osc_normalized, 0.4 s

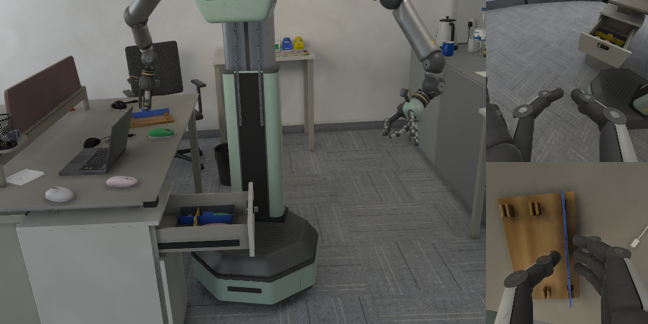R -330 -578 271, 11 -18 -98, -88 -47 -1, 17, tips 0 -18 145, 23 17 147, 0 17 147, -23 17 146. L 208 537 327, 53 -63 -57, -77 -64 0, 10, tips 0 15 145, 23 -102 129, 0 -12 147, -23 -101 131. Base. Camera 1894 413 912, -90 -21 -38, -20 98 -6

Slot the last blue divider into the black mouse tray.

[-0.001, 0.002, -0.146, 0.000, 0.000, 0.000, 0.79, 0.000, 0.021, -0.001, 0.000, -0.020, 0.001, 0.000, -0.024, 0.000, 0.000, -0.016, 0.000, 0.000, 0.000, 0.000, 0.000, 0.000, 0.000, 0.84, 0.000, 0.000, 0.000, 0.000, 0.000, 0.000, 0.000, 0.000, 0.000, 0.000, 0.000, 0.000, 0.000, 0.000, 0.000]
